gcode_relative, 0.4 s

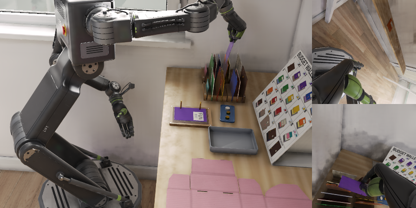R 656 -113 1010, 1 22 -98, 72 -68 -14, 0, tips 15 42 124, 17 53 126, 6 45 63, -10 42 56, -22 41 51. L 176 -23 607, -40 -91 -8, -52 16 84, 96, tips 15 12 123, 21 -106 124, 4 -106 125, -13 -107 122, -28 -104 102. Base. Camera -338 -1427 1616, 37 78 -51, 91 -41 3

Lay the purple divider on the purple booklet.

T1 G91 G1 X-54.1 Y-42.5 Z5.9 A6.1 B8.9 C-12.5 S0.0
